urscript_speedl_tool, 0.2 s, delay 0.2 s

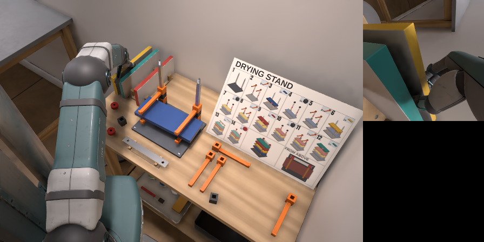R -206 784 910, 51 73 44, -75 13 65, 13, tips 15 33 124, 24 61 125, 6 61 125. Base. Camera 874, 0 79 61, 100 -1 0

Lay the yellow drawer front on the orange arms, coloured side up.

speedl(in_tool([-0.039, -0.010, -0.045, 0.00, 0.00, 0.00]), a=5)
rq_move(255)
set_thumb([-0.005, -0.014, 0.007])
set_index([0.000, 0.000, 0.000])
set_middle([0.000, 0.000, 0.000])
set_base([0.000, 0.000, 0.00])
